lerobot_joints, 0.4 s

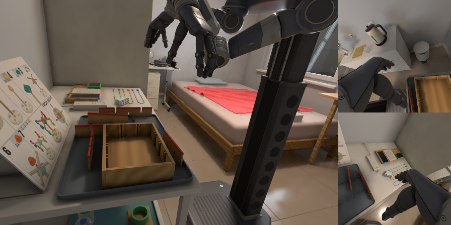R joints 36 100 -81 106 73 -111 123, 461 -173 1130, 3 12 -99, 55 -83 -9, 96, tips 15 -12 123, 21 106 124, 4 106 125, -13 107 122, -28 104 102. L joints -40 65 47 86 -90 -115 74, 477 241 1098, 13 -5 -99, 41 -90 10, 96, tips 15 12 123, 21 -106 124, 4 -106 125, -13 -107 122, -28 -104 102. Torso joints 648. Base. Camera 654 690 1150, -30 -89 -35, -96 28 10
{"right_j1.pos": 36.1, "right_j2.pos": 100.1, "right_j3.pos": -81.0, "right_j4.pos": 106.3, "right_j5.pos": 72.8, "right_j6.pos": -110.9, "right_j7.pos": 123.3, "right_grip.pos": 100, "right_thumb_x.pos": 14.9, "right_thumb_y.pos": -12.0, "right_thumb_z.pos": 123.1, "right_index_x.pos": 21.1, "right_index_y.pos": 105.6, "right_index_z.pos": 124.2, "right_middle_x.pos": 3.9, "right_middle_y.pos": 106.3, "right_middle_z.pos": 125.3, "right_ring_x.pos": -12.6, "right_ring_y.pos": 106.7, "right_ring_z.pos": 121.6, "right_little_x.pos": -28.2, "right_little_y.pos": 104.3, "right_little_z.pos": 102.2, "left_j1.pos": -39.7, "left_j2.pos": 64.9, "left_j3.pos": 47.4, "left_j4.pos": 85.6, "left_j5.pos": -90.0, "left_j6.pos": -115.3, "left_j7.pos": 74.1, "left_grip.pos": 100, "left_thumb_x.pos": 15.0, "left_thumb_y.pos": 12.1, "left_thumb_z.pos": 123.0, "left_index_x.pos": 21.1, "left_index_y.pos": -105.7, "left_index_z.pos": 124.2, "left_middle_x.pos": 4.0, "left_middle_y.pos": -106.3, "left_middle_z.pos": 125.3, "left_ring_x.pos": -12.5, "left_ring_y.pos": -106.9, "left_ring_z.pos": 121.6, "left_little_x.pos": -28.1, "left_little_y.pos": -104.4, "left_little_z.pos": 102.2, "t1.pos": 648.0, "forward.pos": 0.0, "left.pos": 0.0, "turn_left.pos": 0.0}

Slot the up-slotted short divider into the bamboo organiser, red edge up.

{"right_j1.pos": 36.1, "right_j2.pos": 100.1, "right_j3.pos": -81.0, "right_j4.pos": 106.4, "right_j5.pos": 72.8, "right_j6.pos": -110.9, "right_j7.pos": 123.3, "right_grip.pos": 100, "right_thumb_x.pos": 14.9, "right_thumb_y.pos": -12.0, "right_thumb_z.pos": 123.1, "right_index_x.pos": 21.1, "right_index_y.pos": 105.6, "right_index_z.pos": 124.2, "right_middle_x.pos": 3.9, "right_middle_y.pos": 106.3, "right_middle_z.pos": 125.3, "right_ring_x.pos": -12.6, "right_ring_y.pos": 106.7, "right_ring_z.pos": 121.6, "right_little_x.pos": -28.2, "right_little_y.pos": 104.3, "right_little_z.pos": 102.2, "left_j1.pos": -39.7, "left_j2.pos": 64.9, "left_j3.pos": 47.4, "left_j4.pos": 85.7, "left_j5.pos": -90.1, "left_j6.pos": -115.3, "left_j7.pos": 74.0, "left_grip.pos": 100, "left_thumb_x.pos": 15.0, "left_thumb_y.pos": 12.1, "left_thumb_z.pos": 123.0, "left_index_x.pos": 21.1, "left_index_y.pos": -105.7, "left_index_z.pos": 124.2, "left_middle_x.pos": 4.0, "left_middle_y.pos": -106.3, "left_middle_z.pos": 125.3, "left_ring_x.pos": -12.5, "left_ring_y.pos": -106.9, "left_ring_z.pos": 121.6, "left_little_x.pos": -28.1, "left_little_y.pos": -104.4, "left_little_z.pos": 102.2, "t1.pos": 648.0, "forward.pos": 70.5, "left.pos": 1.3, "turn_left.pos": 0.0}
